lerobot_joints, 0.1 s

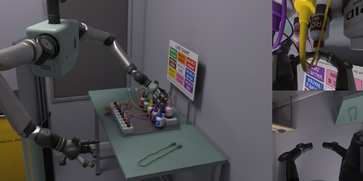R joints 42 103 -108 113 35 5 -16, 422 -505 228, 86 20 -47, -23 97 -1, 24, tips 0 -22 129, 23 99 132, 0 20 131, -23 102 129. L joints 52 65 -94 95 12 -21 -8, 657 357 166, 85 -14 -51, 15 99 -1, 6, tips 0 13 130, 23 -77 145, 0 -11 132, -23 -77 145. Torso joints 928. Base. Camera 743 -1524 993, -14 91 -39, 99 17 3
{"right_j1.pos": 42.3, "right_j2.pos": 102.6, "right_j3.pos": -107.7, "right_j4.pos": 112.6, "right_j5.pos": 34.6, "right_j6.pos": 5.2, "right_j7.pos": -16.2, "right_grip.pos": 19, "right_thumb_x.pos": 0.0, "right_thumb_y.pos": -21.6, "right_thumb_z.pos": 128.7, "right_index_x.pos": 23.0, "right_index_y.pos": 99.2, "right_index_z.pos": 132.2, "right_middle_x.pos": 0.0, "right_middle_y.pos": 20.0, "right_middle_z.pos": 130.9, "right_ring_x.pos": -23.0, "right_ring_y.pos": 102.4, "right_ring_z.pos": 129.3, "left_j1.pos": 52.3, "left_j2.pos": 65.2, "left_j3.pos": -94.5, "left_j4.pos": 94.6, "left_j5.pos": 11.7, "left_j6.pos": -21.1, "left_j7.pos": -7.8, "left_grip.pos": 5, "left_thumb_x.pos": 0.0, "left_thumb_y.pos": 12.7, "left_thumb_z.pos": 130.2, "left_index_x.pos": 23.0, "left_index_y.pos": -76.8, "left_index_z.pos": 145.4, "left_middle_x.pos": 0.0, "left_middle_y.pos": -11.1, "left_middle_z.pos": 132.3, "left_ring_x.pos": -23.0, "left_ring_y.pos": -76.9, "left_ring_z.pos": 145.0, "t1.pos": 927.7, "forward.pos": 0.0, "left.pos": 0.0, "turn_left.pos": 0.0}

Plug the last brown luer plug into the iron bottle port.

{"right_j1.pos": 42.4, "right_j2.pos": 102.5, "right_j3.pos": -107.6, "right_j4.pos": 112.7, "right_j5.pos": 34.4, "right_j6.pos": 5.1, "right_j7.pos": -16.2, "right_grip.pos": 19, "right_thumb_x.pos": 0.0, "right_thumb_y.pos": -21.4, "right_thumb_z.pos": 128.7, "right_index_x.pos": 23.0, "right_index_y.pos": 103.3, "right_index_z.pos": 128.2, "right_middle_x.pos": 0.0, "right_middle_y.pos": 20.1, "right_middle_z.pos": 130.8, "right_ring_x.pos": -23.0, "right_ring_y.pos": 101.5, "right_ring_z.pos": 129.6, "left_j1.pos": 51.5, "left_j2.pos": 64.8, "left_j3.pos": -94.8, "left_j4.pos": 93.9, "left_j5.pos": 12.7, "left_j6.pos": -21.1, "left_j7.pos": -8.5, "left_grip.pos": 0, "left_thumb_x.pos": 0.0, "left_thumb_y.pos": 1.7, "left_thumb_z.pos": 123.2, "left_index_x.pos": 23.0, "left_index_y.pos": -77.0, "left_index_z.pos": 145.8, "left_middle_x.pos": 0.0, "left_middle_y.pos": 5.9, "left_middle_z.pos": 121.3, "left_ring_x.pos": -23.0, "left_ring_y.pos": -77.3, "left_ring_z.pos": 144.7, "t1.pos": 927.6, "forward.pos": 0.1, "left.pos": 0.0, "turn_left.pos": 0.0}
